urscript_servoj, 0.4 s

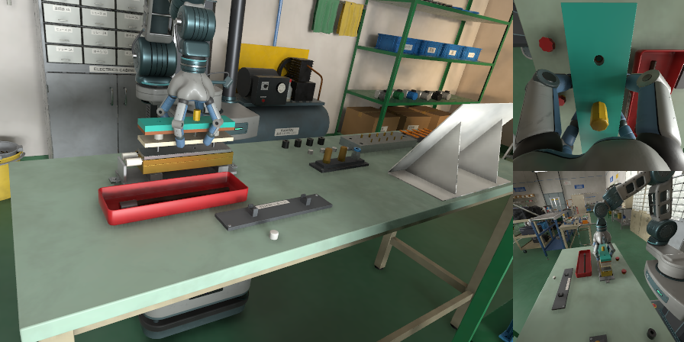R joints 88 -87 8 115 0 56 41, 398 -170 104, 0 0 -100, 74 -67 0, 77, tips 0 -48 156, 48 0 157, 0 48 157, -48 0 157. Torso joints 528. Base. Camera 1212 -485 404, -77 50 -40, 49 86 14
servoj([1.5362, -1.5270, 0.1466, 2.0108, 0.0031, 0.9838, 0.7221])
rq_move(132)
set_thumb([0.000, -0.048, 0.156])
set_index([0.048, 0.000, 0.157])
set_middle([0.000, 0.048, 0.157])
set_ring([-0.048, 0.000, 0.157])
set_torso([0.528])
set_base([0.000, 0.000, 0.0000])

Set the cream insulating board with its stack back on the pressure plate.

servoj([1.5361, -1.5295, 0.1591, 2.0276, 0.0015, 0.9534, 0.7247])
rq_move(156)
set_thumb([0.000, -0.019, 0.147])
set_index([0.005, 0.000, 0.139])
set_middle([0.001, 0.004, 0.138])
set_ring([-0.005, 0.000, 0.139])
set_base([0.000, 0.000, -0.0002])
